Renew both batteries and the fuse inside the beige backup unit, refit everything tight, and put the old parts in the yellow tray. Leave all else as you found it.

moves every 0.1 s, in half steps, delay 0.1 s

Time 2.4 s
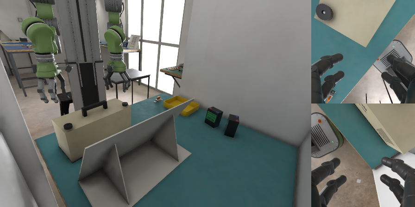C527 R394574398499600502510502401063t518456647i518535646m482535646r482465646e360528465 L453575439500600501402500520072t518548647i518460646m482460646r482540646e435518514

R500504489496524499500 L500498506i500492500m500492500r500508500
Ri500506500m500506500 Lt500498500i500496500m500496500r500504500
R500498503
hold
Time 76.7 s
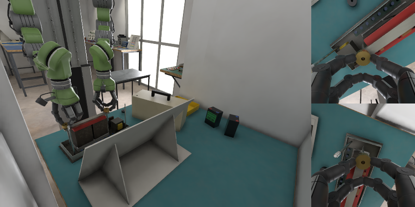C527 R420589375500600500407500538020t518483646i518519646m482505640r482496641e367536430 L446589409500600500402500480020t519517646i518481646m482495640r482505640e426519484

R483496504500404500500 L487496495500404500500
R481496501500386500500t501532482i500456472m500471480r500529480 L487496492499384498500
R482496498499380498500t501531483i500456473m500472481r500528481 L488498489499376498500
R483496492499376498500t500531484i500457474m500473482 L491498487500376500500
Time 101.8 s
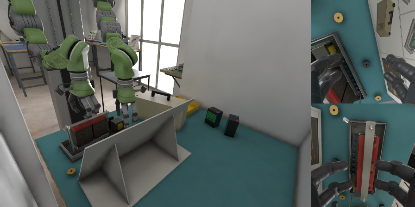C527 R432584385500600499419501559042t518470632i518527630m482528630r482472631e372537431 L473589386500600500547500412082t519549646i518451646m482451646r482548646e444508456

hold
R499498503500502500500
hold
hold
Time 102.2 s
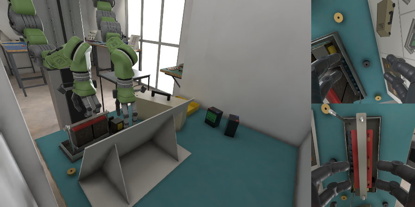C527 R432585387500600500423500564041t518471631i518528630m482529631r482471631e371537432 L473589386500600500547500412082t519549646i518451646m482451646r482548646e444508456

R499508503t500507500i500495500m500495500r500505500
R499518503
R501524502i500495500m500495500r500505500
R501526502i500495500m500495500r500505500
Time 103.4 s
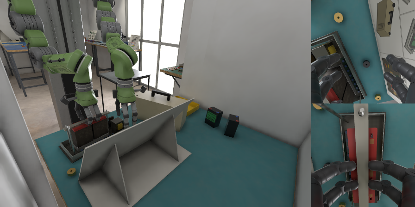C527 R433596387500600500423500564017t518482631i518515631m482515631r482484631e370540433 L473589386500600500547500412082t519549646i518451646m482451646r482548646e444508456

Rt500500499i500498499m500498499r500502499
Rt500502498i500492497m500492497r500507497
Rt500505496i500487494m500487494r500512495
Rt500507496i500486493m500486493r500514493
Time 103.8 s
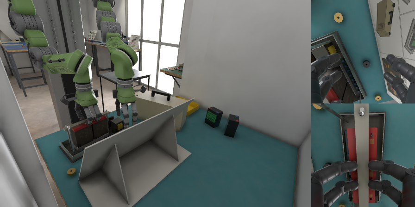C527 R433596388500600500423500564015t518484631i518515630m482515630r482484630e370540433 L473589386500600500547500412082t519549646i518451646m482451646r482548646e444508456

Ri500488494m500488494
R501492502
R501484502
R499478503
R499478503
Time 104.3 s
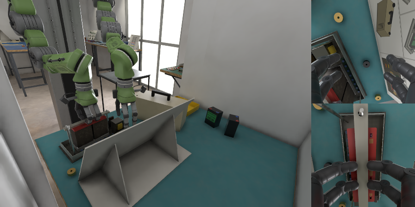C527 R433595388500600500423500564013t518485630i518514630m482514630r482485630e370539433 L473589386500600500547500412082t519549646i518451646m482451646r482548646e444508456

R499478503
R498474501
R499458506
R496450515e503494501
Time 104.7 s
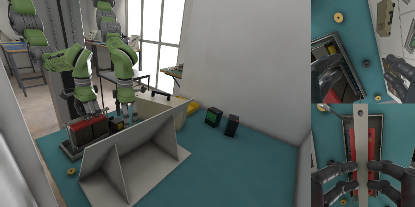C527 R433590388500600499423500564013t518485630i518513630m482514630r482485630e370539433 L473589386500600500547500412082t519549646i518451646m482451646r482548646e444508456

R486474543e484506518
R476512575e461518539
R471534592e450524547 Le502496496
R471542595
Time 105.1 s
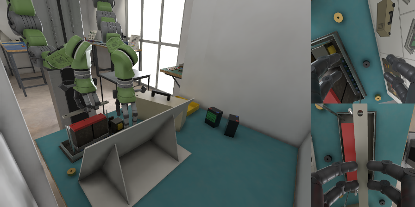C527 R430586395500600499423501564013t518485630i518513630m482514630r482485630e366540437 L474589386500600500547500412082t519549646i518451646m482451646r482548646e444508456

R470548591
R473556584
R477572569
R483586550
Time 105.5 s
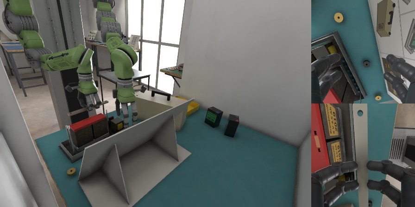C527 R424596414500600499423500564013t518485630i518513630m482514630r482485630e354544446 L473588387500600500547500412082t519549646i518451646m482451646r482548646e444508456

R490594528
R496594512
R498578504
R498556501
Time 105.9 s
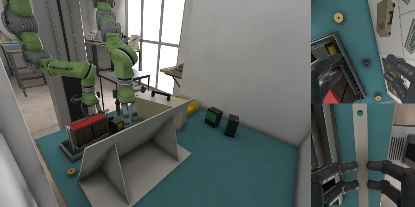C527 R422615421499600500423500564013t518485630i518513630m482514630r482485630e350547448 L473589386500600500547500412082t519549646i518451646m482451646r482548646e444508456

R500536500
R500522500
R498510501
hold
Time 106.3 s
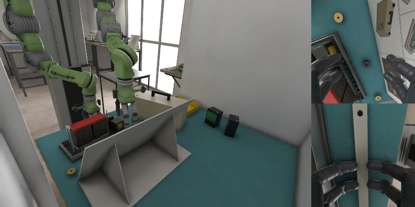C527 R422624421499600500423500564013t518485630i518513630m482514630r482485630e351548448 L473589386500600500547500412082t519549646i518451646m482451646r482548646e444508456

hold
R501498502
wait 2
Rt500503498i500494497m500494497r500507497
R498496501t500499500i500499500m500499500r500501500 L498498504
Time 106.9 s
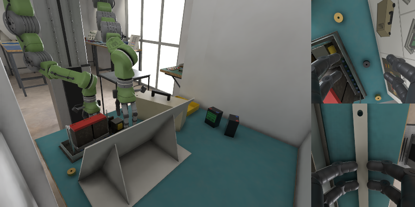C527 R422624421500600500423500564013t518485630i518513630m482514630r482485630e351548448 L473589386500600500547500412082t519549646i518451646m482451646r482548646e444508456

Ri500501500m500501500r500499500 L486498505498498501500
R498494501t500499500i500502500m500501500r500498500 L469496504500492500500
R501480502t500498499i500502499m500502499r500498499 L438494506500484500500
R496464498500502500500t500497500i500503500m500503500r500498500 L410492503500476500500
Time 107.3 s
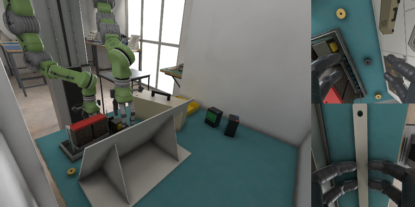C527 R422624421500600500423500564016t518483630i518515631m482515631r482483631e350548448 L469588387500600500551500414082t519549646i518451646m482451646r482548646e442510457

R472448488500518500500t500492500i500509500m500509500r500492500 L388494506500470500500
R445438470500538500500t500488500i500514500m500514500r500487500 L378490506500468500500
R417438453500558500500t500486505i500518505m500518505r500483505 L384492507500470500500
R400446442501572502500t500488508i500515508m500515508r500486508 L399492504501472502500
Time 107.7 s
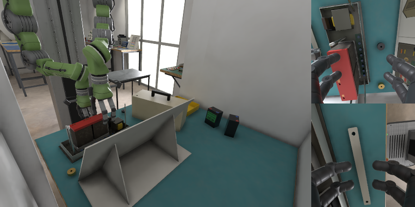C527 R415612416501600500436501577036t518473630i518525631m482525631r482474631e346547450 L446587387501600500568499426082t519549646i518451646m482451646r482548646e431517462

R397452437501576502500i500510507r500491507 L426496505501480502500
R407458442499568503500 L453496503501488502500
R431470460499550503500 L481498504
R457480476498534504500 L497498502498498501500
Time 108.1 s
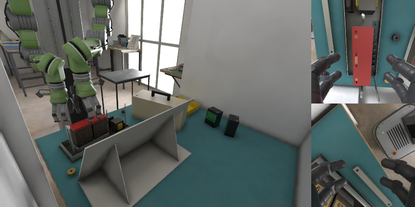C527 R395603404501600500480500598059t518463638i518538638m482538638r482462639e339545457 L432586387501600500577500436082t519549646i518451646m482451646r482548646e424519464

R480490489 L502500503
R493496497499506503500t500499500
hold
hold
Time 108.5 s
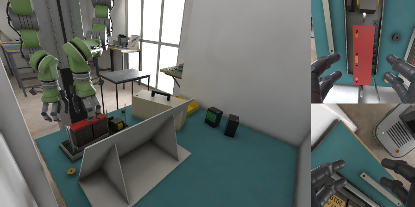C527 R391601401500600500491500600059t518463638i518538638m482538639r482462639e340544459 L432586387500600500577500436082t519549646i518451646m482451646r482548646e423520464

L499508503t500494500i500506500m500506500r500494500
L499518503t500489500i500512500m500512500r500488500
L499528503t500489500i500513500m500512500r500487500
L499534503t500490500i500512500m500512500r500488500
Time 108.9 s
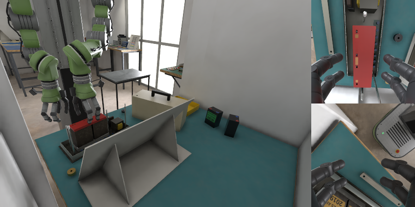C527 R391601401500600500491500600060t518463638i518538638m482538639r482462639e340544459 L432589387500600500577500436067t519541646i518459646m482459646r482541646e423520464

L501532504t500489500i500512500m500512500r500488500
L499522503t500489500i500512500m500512500r500488500
L501508502t500495500i500503500m500504500r500497500
Lt500497499i500506499m500506499r500494499
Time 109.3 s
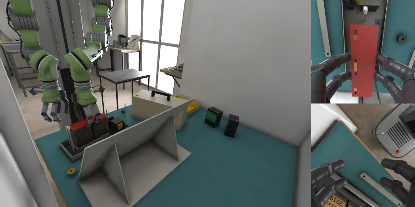C527 R391601401500600500491500600060t518463638i518538638m482538639r482462639e340544459 L432595387500600500577500436041t519529647i518471647m482471647r482528647e423521464

Lt500492497i500513496m500514496r500487496
Lt500487496i500521494m500521494r500480494
Li500519494m500519494
hold
L499496503i500518495
L499488503
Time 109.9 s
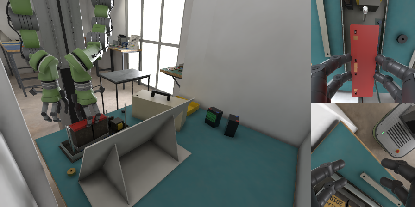C527 R391601401500600500491500600060t518463638i518538638m482538639r482462639e340544459 L432595387500600500577500436039t519528646i518473646m482473646r482528646e423521464

L498472501
L501454502
L495448521
L484454555
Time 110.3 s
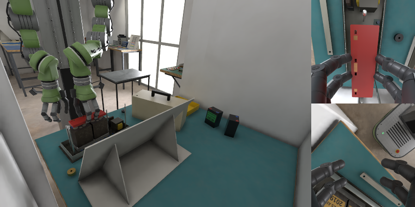C527 R391601401500600500491500600060t518463638i518538638m482538639r482462639e340544459 L432588388500600499577499436039t519528646i518473646m482473646r482528646e423521464

L473478589
L467514615503498501500
L464548621
L464574614503498501500
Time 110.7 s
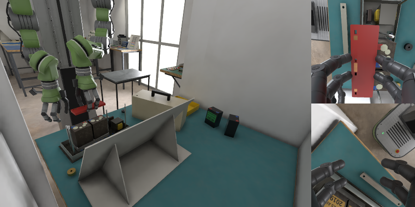C527 R391601401500600500491500600060t518463638i518538638m482538639r482462639e340544459 L427586406500600499577499437039t519528646i518473646m482473646r482528646e421527480

L474594586e489534580
Re500494500 L485614549e495528542
L494610519
L497588507
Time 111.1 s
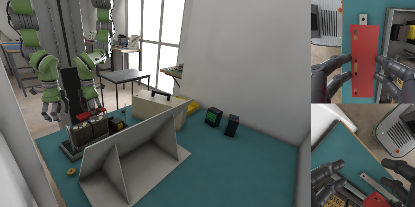C527 R391601401500600500491500600060t518463638i518538638m482538639r482462639e340544458 L422607421500600500578500437039t519528646i518473646m482473646r482528646e418535497

R498500501 L500556500
L498534501
L499518503
hold
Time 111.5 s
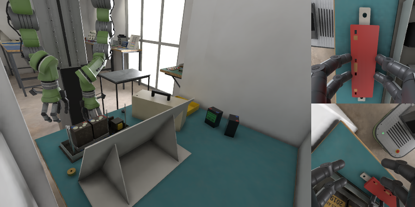C527 R391601401500600500491500600060t518463638i518538638m482538639r482462639e340544459 L422618421500600501578500437039t519528646i518473646m482473646r482528646e418538496

hold
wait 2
Lt500494499i500509498m500509498r500490498
L499496503t501500500i500501500m500501500r500499500
Lt500501500i500499500m500499500r500501500
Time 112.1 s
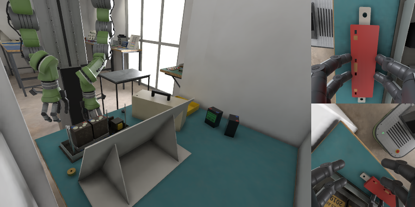C527 R391601401500600500491500600060t518463638i518538638m482538639r482462639e340544459 L422619421500600500578500437039t519528646i518473646m482473646r482528646e418538496

L499492503t500501500i500499500m500499500r500501500
L500482500t500502500i500498500m500498500r500502500
L500464500500502500500t500503500i500498500m500498500r500502500
L504436502500512500500t500509500i500490500m500491500r500509500
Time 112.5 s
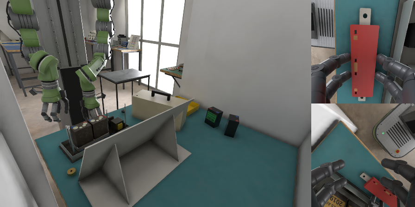C527 R391601401500600500491500600060t518463638i518538638m482538639r482462639e340544459 L422617421500600500578500437043t519530646i518471646m482471646r482530646e418538496

L512414504500528500500i500490500m500490500r500509500
L528422505500560500500
L541446506502590499500t499503500
L548468506502604499500r500502500
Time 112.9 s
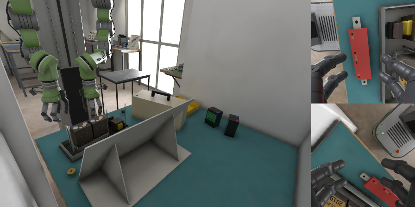C527 R391601401500600500491500600060t518463638i518538638m482538639r482462639e340544459 L425602421500600499562499422061t519539646i518462646m482462646r482538646e419535498

L551478504502608499500
L551484507502608499500
L549484505500606500500
L545494506500598500500
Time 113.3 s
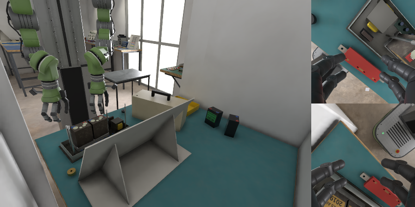C527 R391601401500600500491500600060t518463638i518538638m482538639r482462639e340544459 L435597422500600500490500400063t518540646i518461646m482460646r482540646e421532498

L539504507500586500500
L523518506499554498500
L508526502
L499522503
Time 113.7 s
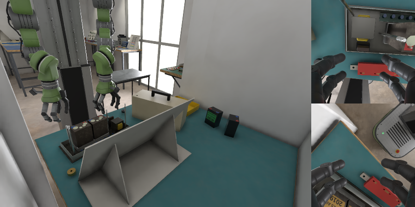C527 R391601401500600500491500600060t518463638i518538638m482538639r482462639e340544459 L443598423500600500437500422063t518540646i518461646m482460646r482540646e423530497

L498506501
L498500501500500500500
hold
hold
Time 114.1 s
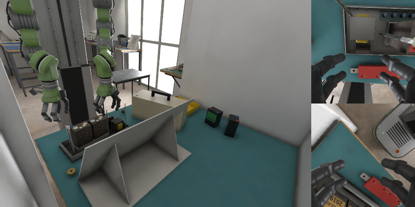C527 R391601401500600500491500600060t518463638i518538638m482538639r482462639e340544459 L443601422500600500436500423063t518540646i518461646m482460646r482540646e423531497

L499508503t500497500i500503500m500503500r500497500
L499518503t500492500i500508500m500508500r500492500
L501530504t500488500i500512500m500512500r500488500
L501538502500502500500t500488500i500512500m500512500r500488500
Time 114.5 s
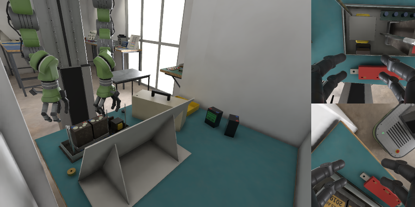C527 R391601401500600500491500600060t518463638i518538638m482538639r482462639e340544459 L443603423500600500436500423058t518537646i518463646m482463646r482537646e423531497

L501534502t500489500i500512500m500512500r500488500
L499524503t500489500i500512500m500512500r500488500
Lt500489500i500511500m500512500r500488500
Lt500496499i500506498m500506498r500494498
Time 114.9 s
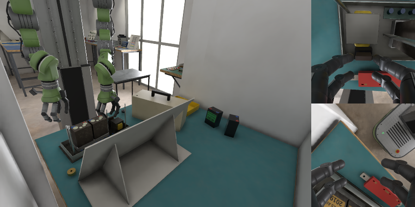C527 R391601401500600500491500600060t518463638i518538638m482538639r482462639e340544459 L444610423500600501435500424029t518522646i518477646m482477646r482523647e424533496

Lt500484493i500524489m500522490r500477490
L499502503t500470483i500541474m500537476r500463476
L499498503t500464478i500547467m500539471r500461471
L499492503t501466479m500530477r500470477
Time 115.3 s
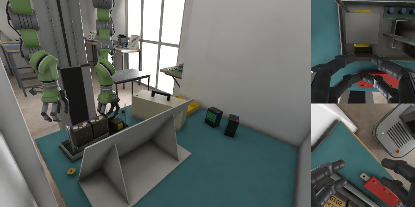C527 R391601401500600500491500600060t518463638i518538638m482538639r482462639e340544459 L443610423500600500435500424023t518519646i518481645m482495640r482505641e424533496

L499484503t501463478i500549466m500532477r500468477
L501472502
L500456500
L500428500
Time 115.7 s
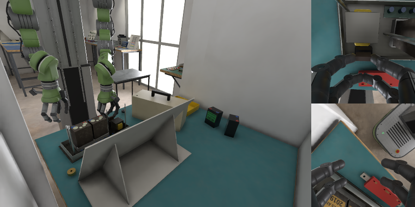C527 R391601401500600500491500600060t518463638i518538638m482538639r482462639e340544459 L443609423499600501435500424022t519518645i518481646m482495640r482505640e424533496

L502412506499496498500
L522394514500480500500
L545392530503460501500
L575420550503434501500
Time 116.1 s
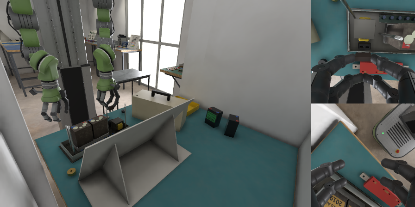C527 R391601401500600500491500600060t518463638i518538638m482538639r482462639e340544459 L445591424500600499440499420022t519518645i518481646m482495640r482505640e423529498

L600452568502410499500
L612474579501398502500
L615480579501396502500e523494516
Re498504501 L616482578503396501500
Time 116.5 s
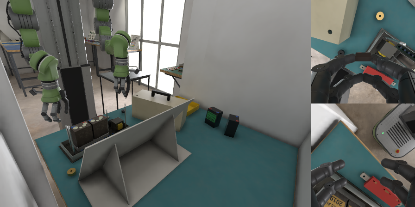C527 R391601401500600500491500600060t518463638i518538638m482538639r482462639e340544459 L464579436500600499493499400022t519518645i518481646m482495640r482505640e426527504

L617480580503396498500
L615482579503394498500
L615480579502394499500
L616482578502396499500
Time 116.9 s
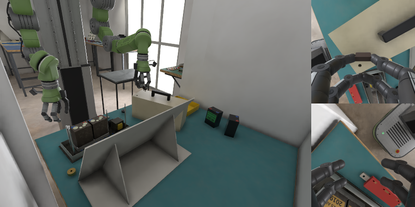C527 R391601401500600500491500600060t518463638i518538638m482538639r482462639e340544459 L488575452500600499562500422022t519518645i518481646m482495640r482505640e433526505

L617480580502396499500
L617480580502396499500t499464479i501550465
L615482579502396499500i501550465
L615486579502396499500i501550465e577478506
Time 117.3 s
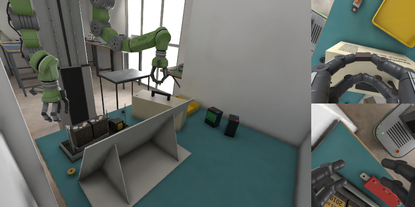C527 R391601401500600500491500600060t518463638i518538638m482538639r482462639e340544459 L512571469499600499599501485022t519518645i518481646m482495640r482505640e446525505

Re500496500 L614498577502396499500i501550465e582480510
L602532571502406499500i501550465
L585570561501422497500i501550465
L554606540501448497500i501550465
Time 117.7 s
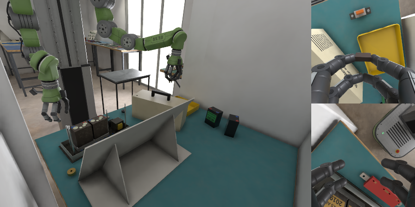C527 R391601401500600500491500600060t518463638i518538638m482538639r482462639e340543459 L534572484499600500584501554022t518518645i518481646m482495640r482505640e462522506

L528626520501474497500i502550465
L506632505501490497500i502550465
L498624501i502550465
L497600499i502550465
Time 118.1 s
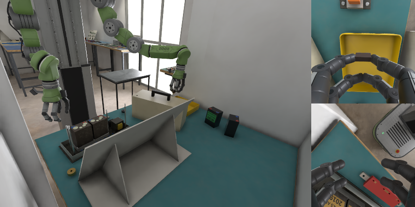C527 R391601402500600500491500600060t518463638i518538638m482538639r482462639e340543459 L542597490498600500569501573022t518518645i518481646m482495640r482505640e469526507

L497570499i502550465
L497544499499500496500i502550465
L497528499i502550465
L497512499i502550465
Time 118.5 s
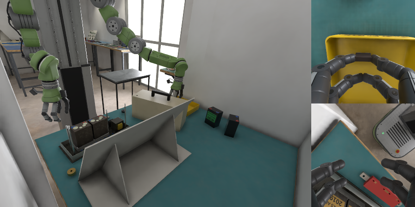C527 R391601401500600500491500600060t518463638i518538638m482538639r482462639e339543459 L542613490499600500568501573022t518518645i518481646m482495640r482505640e471526507

Li502550465
Li502550465
Li502550465
Li502550465
